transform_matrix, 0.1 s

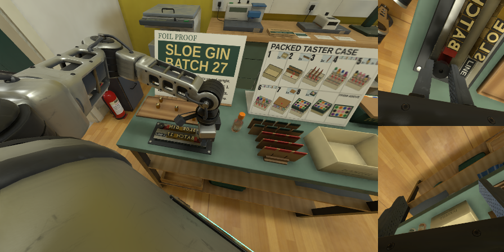R 286 -339 256, 0 0 -100, 0 100 0, 110. L 352 127 42, 0 0 -100, 85 53 0, 24. Base. Head 31 52. Camera 104 39 453, 53 32 -79, 52 -85 0
right matrix: -1.000 0.000 0.000 0.286 0.000 1.000 0.000 -0.339 0.000 0.000 -1.000 0.256; gripper: 0.110
left matrix: -0.526 0.851 0.000 0.352 0.851 0.526 -0.002 0.127 -0.002 -0.001 -1.000 0.042; gripper: 0.024
base: 0.000 0.000 0.000
head: 0.550 0.907

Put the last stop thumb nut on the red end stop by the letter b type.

left matrix: -0.513 0.859 0.000 0.351 0.859 0.513 -0.002 0.127 -0.002 -0.001 -1.000 0.042; gripper: 0.000
head: 0.549 0.907
